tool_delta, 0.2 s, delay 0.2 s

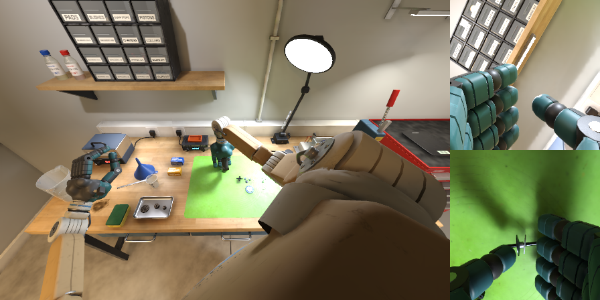R -8 681 553, 3 99 -12, -22 12 97, 24, tips 0 -25 179, 43 25 183, 14 25 183, -14 25 183, -43 25 183. L -480 445 416, 9 -32 94, 51 83 23, 16, tips 0 23 180, 43 -19 183, 14 -19 183, -14 -19 183, -43 -19 183. Camera 731, 0 70 71, 100 0 0

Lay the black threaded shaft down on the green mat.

R500501506500500500497t500502499i500498500m500498500r500498500l500498500 L500500500500500500500t500501500i500500500m500500500r500500500l500500500
